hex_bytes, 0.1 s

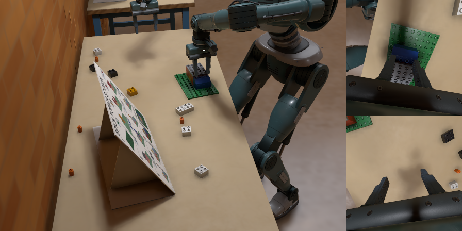R -150 808 1790, 0 100 0, -97 0 -26, 71. L 73 905 1576, 1 100 0, -96 1 -28, 38. Base. Camera 977, -3 58 82, 100 4 0

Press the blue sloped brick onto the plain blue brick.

80080080080080080059B800800800800800800A6A800800800
